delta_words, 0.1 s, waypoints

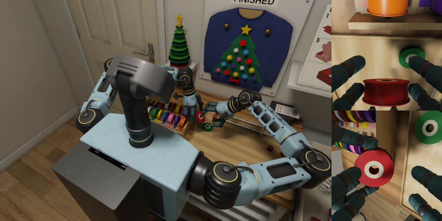R 178 658 682, -60 73 32, 66 68 -32, 54, tips 19 -35 130, 19 35 131, -19 35 131, -19 -35 131. L 120 680 721, 24 96 -13, 48 0 88, 47, tips 19 32 131, 19 -31 131, -19 -35 132, -19 35 132. Base. Camera 802, -3 66 75, 100 4 0

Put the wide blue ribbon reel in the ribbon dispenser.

R right 59 down 10 near 62 tipnear 2 ccw 8 tipright 9 open 2t500499501i500501500m500501500r500499500 L left 44 up 1 away 24 tipaway 0 open 1t500500500i500500500m500512498r500490498 B501501500
